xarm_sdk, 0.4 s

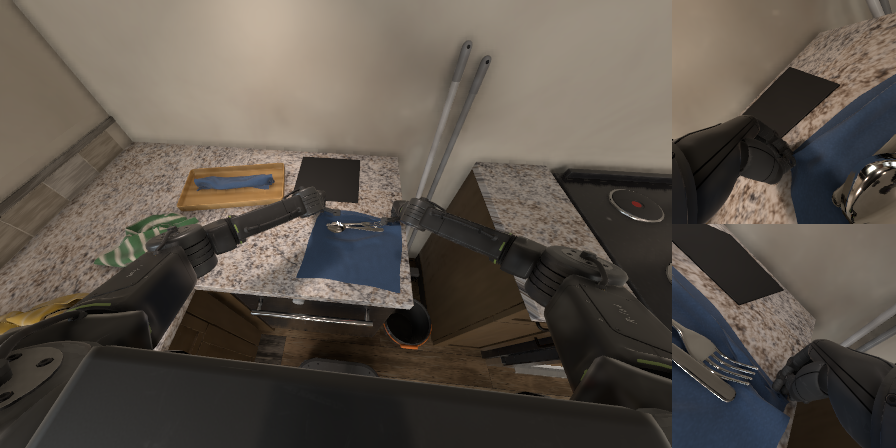R 602 -148 923, 6 0 -100, 100 4 6, 0, tips 13 56 93, 18 37 101, 4 42 102, -10 42 102, -23 44 92. L 618 108 926, 9 0 -100, -100 0 -9, 0, tips 17 -40 102, 18 -50 106, 4 -42 102, -10 -43 102, -23 -44 92. Base. Head 6 54. Camera 126 7 1542, 58 6 -81, 10 -100 0
right.set_servo_cartesian([602.3, -147.7, 923.1, 176.5, 0.1, 92.6])
right.set_gripper_position(0)
right.move_thumb(12.6, 56.1, 93.5)
right.move_index(17.7, 37.2, 101.0)
right.move_middle(3.7, 42.1, 102.2)
right.move_ring(-10.5, 42.0, 102.4)
right.move_little(-22.8, 43.5, 91.8)
left.set_servo_cartesian([618.3, 107.9, 925.9, -175.1, 0.2, -90.1])
left.set_gripper_position(0)
left.move_thumb(16.9, -39.5, 101.6)
left.move_index(17.7, -50.2, 105.5)
left.move_middle(4.2, -42.0, 101.7)
left.move_ring(-10.1, -42.5, 102.5)
left.move_little(-23.1, -43.9, 92.2)
base.move(0.0, 0.0, 0.0)
head.move(5.7, 54.3)

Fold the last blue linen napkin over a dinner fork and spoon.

right.set_servo_cartesian([608.0, -147.9, 938.4, 176.6, 0.0, 92.6])
right.move_thumb(16.2, 62.6, 88.7)
right.move_index(16.1, 30.1, 96.9)
right.move_middle(3.7, 38.2, 100.3)
right.move_ring(-10.5, 41.9, 102.4)
right.move_little(-22.7, 43.5, 91.8)
left.set_servo_cartesian([618.8, 108.0, 924.6, -175.2, 0.2, -90.2])
left.move_thumb(17.4, -64.0, 86.3)
left.move_index(16.4, -28.8, 96.2)
left.move_middle(4.2, -39.4, 100.4)
left.move_ring(-10.1, -42.8, 102.5)
left.move_little(-23.0, -44.3, 92.2)
base.move(0.0, -0.1, 0.0)
